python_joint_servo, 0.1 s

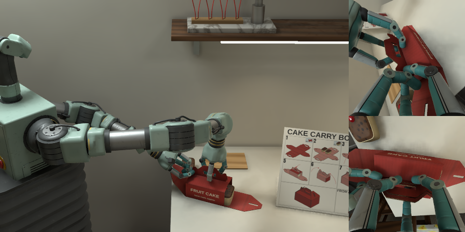R joints 96 45 -117 67 -94 83 -97, 579 -376 93, -2 10 -99, 0 -99 -10, 23, tips 0 -21 147, 18 10 146, -15 9 145. L joints 65 -11 -90 72 35 -49 126, 543 -316 95, 53 -66 -53, -84 -33 -43, 7, tips 0 0 137, -17 10 108, -9 -12 150. Torso joints 437. Base. Camera -477 -1259 1102, 61 63 -48, 71 -70 0
right.servo_j([1.671, 0.782, -2.039, 1.166, -1.649, 1.447, -1.694])
right.gripper.move(0.023)
right.move_thumb(0.000, -0.021, 0.147)
right.move_index(0.018, 0.010, 0.146)
right.move_middle(-0.015, 0.009, 0.145)
left.servo_j([1.130, -0.197, -1.577, 1.256, 0.604, -0.850, 2.197])
left.gripper.move(0.007)
left.move_thumb(0.000, 0.000, 0.137)
left.move_index(-0.017, 0.010, 0.108)
left.move_middle(-0.009, -0.012, 0.150)
torso.move(0.437)
base.move(0.000, 0.000, 0.000)

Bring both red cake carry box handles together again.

right.servo_j([1.660, 0.773, -2.038, 1.153, -1.650, 1.443, -1.647])
right.gripper.move(0.028)
right.move_thumb(0.000, -0.023, 0.147)
right.move_index(0.019, 0.011, 0.146)
right.move_middle(-0.020, 0.011, 0.147)
left.servo_j([1.127, -0.197, -1.579, 1.250, 0.603, -0.843, 2.194])
left.gripper.move(0.005)
left.move_thumb(0.000, -0.011, 0.128)
left.move_index(-0.017, 0.010, 0.109)
left.move_middle(-0.001, 0.002, 0.145)
